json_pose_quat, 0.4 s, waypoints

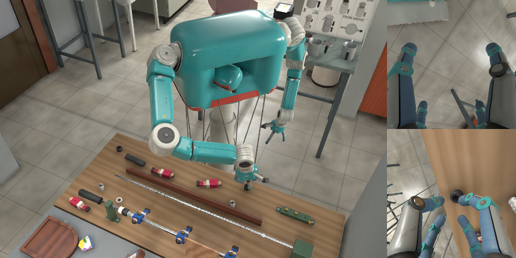R 378 -48 887, -15 25 -96, -27 -94 -21, 34, tips 0 -24 123, 24 0 123, 0 24 123, -24 0 123. L -69 358 588, -33 -1 -94, -74 -61 27, 126, tips 0 73 123, 73 0 123, 0 -73 123, -73 0 123. Base. Camera 1123 -531 2032, -67 23 -70, 34 94 -1
{"right": {"position": [0.378, -0.048, 0.887], "rotation": [0.117, -0.981, 0.127, 0.093], "gripper": 0.034, "thumb": [0.000, -0.024, 0.123], "index": [0.024, 0.000, 0.123], "middle": [0.000, 0.024, 0.123], "ring": [-0.024, 0.000, 0.123]}, "left": {"position": [-0.069, 0.358, 0.588], "rotation": [0.078, 0.885, -0.433, -0.151], "gripper": 0.126, "thumb": [0.000, 0.073, 0.123], "index": [0.073, 0.000, 0.123], "middle": [0.000, -0.073, 0.123], "ring": [-0.073, 0.000, 0.123]}, "base": [0.000, 0.000, 0.000]}

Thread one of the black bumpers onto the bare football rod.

{"right": {"position": [0.376, -0.044, 0.837], "rotation": [0.118, -0.981, 0.128, 0.091], "gripper": 0.035, "index": [0.024, 0.000, 0.124], "middle": [0.000, 0.024, 0.124]}}
